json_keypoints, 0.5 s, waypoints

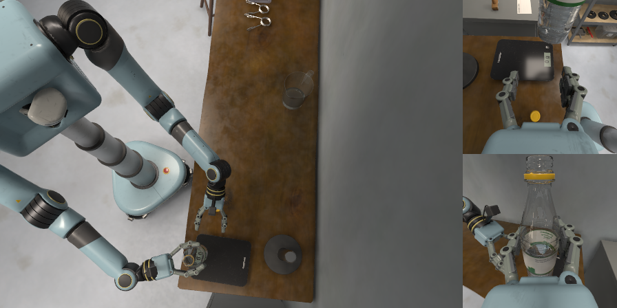R 660 91 264, 40 92 0, 92 -40 0, 56. L 605 160 133, 51 -61 -61, -75 -66 4, 76. Camera 687 206 1233, -22 16 -96, 64 77 -1
{"right": {"points": [611.7, -18.4, 263.3, 625.0, 106.8, 263.9, 694.7, 76.2, 263.7]}, "left": {"points": [543.9, 233.0, 206.4, 568.7, 128.1, 134.9, 640.9, 191.7, 131.5]}}

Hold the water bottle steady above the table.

{"right": {"points": [611.8, -18.9, 263.5, 628.0, 105.0, 264.1, 691.9, 77.0, 264.0]}, "left": {"points": [552.4, 232.2, 199.4, 559.4, 151.9, 98.3, 627.5, 219.8, 94.9]}}
